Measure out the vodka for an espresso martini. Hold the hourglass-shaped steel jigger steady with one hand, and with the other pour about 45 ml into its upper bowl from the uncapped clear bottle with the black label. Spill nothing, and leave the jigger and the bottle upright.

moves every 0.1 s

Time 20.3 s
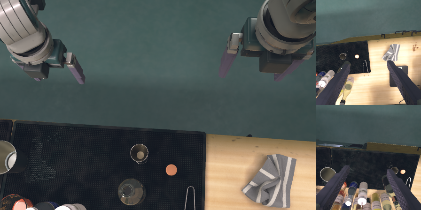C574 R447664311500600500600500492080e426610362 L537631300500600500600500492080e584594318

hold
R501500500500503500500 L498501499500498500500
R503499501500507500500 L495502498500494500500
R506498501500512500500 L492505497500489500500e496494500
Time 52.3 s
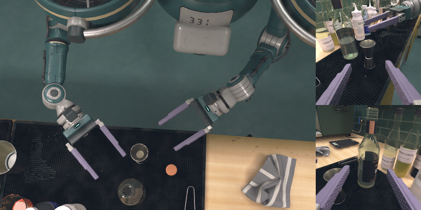C574 R467721270563522425423501436080e434703370 L504730292419534452449500586072e584725364

R491492511
R483486520
R478481525
R481482524
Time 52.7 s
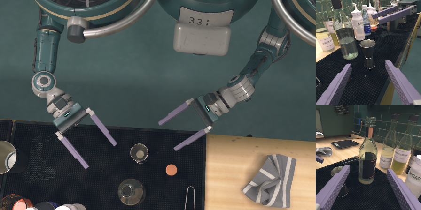C574 R461715278562522425423501436080e429699377 L504730292419534452449500586072e584725364

R487487518
R493493509
hold
hold
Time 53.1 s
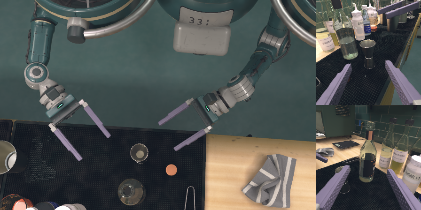C574 R458713282563522425423501436080e427696381 L504730292419534452449500586072e584725364

hold
hold
hold
hold
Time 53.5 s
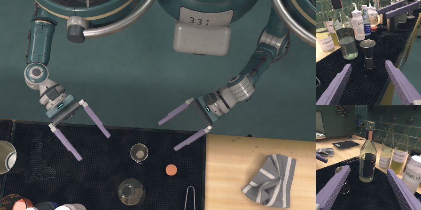C574 R458713281563522425423501436080e427696381 L504730292419534452449500586072e584725364

hold
hold
hold
hold
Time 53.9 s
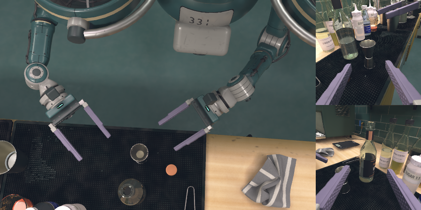C574 R458713281563522425423501436080e427696381 L504730292419534452449500586072e584725364

hold
hold
hold
hold
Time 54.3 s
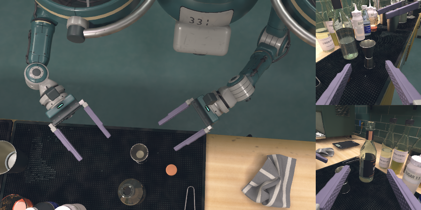C574 R458713281563522425423501436080e427696381 L504730292419534452449500586072e584725364

hold
hold
hold
hold
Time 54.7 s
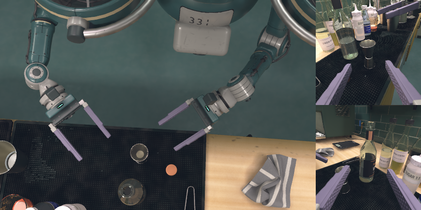C574 R458713281563522425423501436080e427696381 L504730292419534452449500586072e584725364

done
